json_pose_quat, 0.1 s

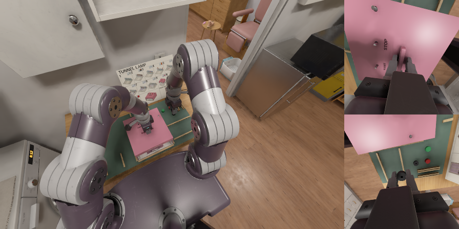R 398 -242 190, 0 1 -100, 100 -2 0, 25. L 373 -57 137, 0 0 -100, -100 0 0, 26. Base. Camera 5 -33 830, 48 -25 -84, -45 -89 0
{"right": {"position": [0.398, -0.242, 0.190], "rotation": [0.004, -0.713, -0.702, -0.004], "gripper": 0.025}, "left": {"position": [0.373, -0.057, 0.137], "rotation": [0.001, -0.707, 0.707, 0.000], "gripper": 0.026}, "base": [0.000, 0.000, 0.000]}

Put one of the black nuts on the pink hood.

{"right": {"position": [0.398, -0.241, 0.190], "gripper": 0.001}, "left": {"position": [0.374, -0.057, 0.137], "rotation": [-0.004, -0.707, 0.707, -0.001]}}
